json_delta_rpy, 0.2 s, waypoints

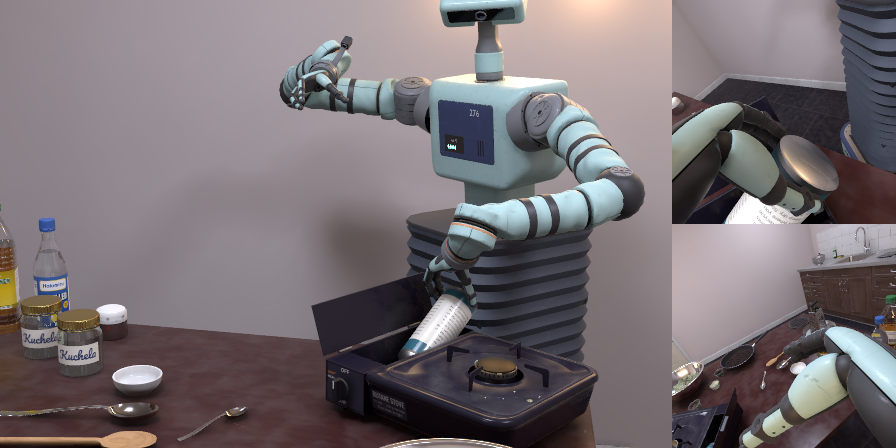R 451 -36 468, 9 88 -47, 99 -12 -3, 81, tips 13 -10 103, 18 89 104, 3 90 105. L 400 339 140, -37 -8 -92, -23 97 0, 59, tips 13 2 105, 18 -70 105, 3 -70 105. Camera 1390 1499 615, -52 -82 -22, -85 53 1

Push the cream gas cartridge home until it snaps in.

{"right": {"position": {"x": -0.1, "y": 0.2, "z": 0.1}, "rotation": {"roll": 0.1, "pitch": 0.0, "yaw": 0.0}}, "left": {"position": {"x": -0.2, "y": -0.1, "z": -0.3}, "grip": 0.52, "thumb": {"thumb_x": 2.0, "thumb_y": -31.1, "thumb_z": -1.9}, "index": {"index_x": -0.1, "index_y": 17.3, "index_z": -2.1}, "middle": {"middle_x": -0.1, "middle_y": 10.3, "middle_z": -2.3}}}
